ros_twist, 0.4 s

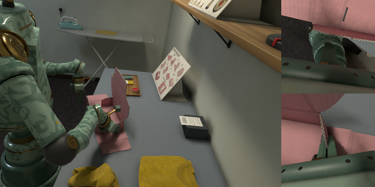R 437 -130 22, 57 27 -78, 41 -91 -1, 2. L 286 141 43, 0 -17 -99, 0 -99 17, 0. Base. Camera 201 -875 695, 37 79 -49, 93 -36 11

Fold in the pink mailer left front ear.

right_twist: {linear: {x: 0.000, y: 0.000, z: 0.000}, angular: {x: 0.00, y: 0.00, z: 0.00}}
right_gripper: {position: 0.000}
left_twist: {linear: {x: 0.160, y: 0.033, z: -0.015}, angular: {x: 0.00, y: -0.03, z: -0.25}}
left_gripper: {position: 0.000}
cmd_vel: {linear: {x: 0.000, y: 0.000}, angular: {z: 0.000}}
